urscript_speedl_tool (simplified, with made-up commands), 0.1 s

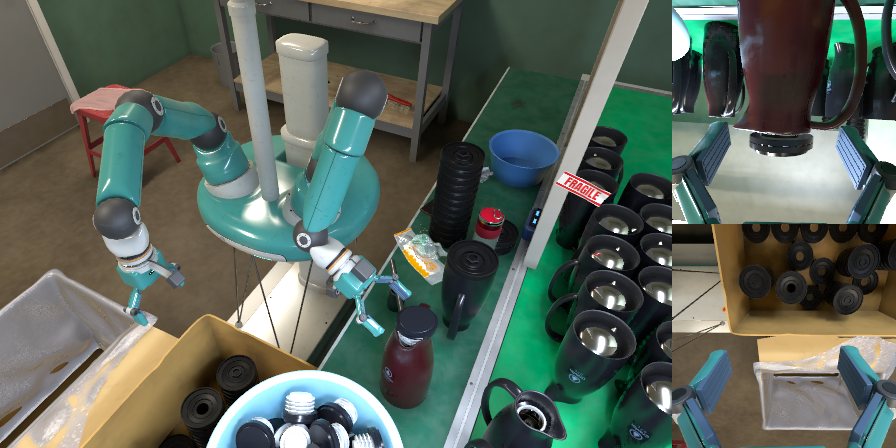R -376 770 579, 5 100 -2, -45 1 -89, 96. L 101 772 544, 72 48 -51, 57 2 82, 96. Camera 1011, -1 69 72, 100 2 0

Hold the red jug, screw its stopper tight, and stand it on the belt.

right: speedl(in_tool([0.009, 0.007, 0.003, -0.02, -0.07, -0.05]), a=5)
right: rq_move(0)
left: speedl(in_tool([0.052, -0.021, 0.028, -0.29, -0.41, -0.10]), a=5)
left: rq_move(1)
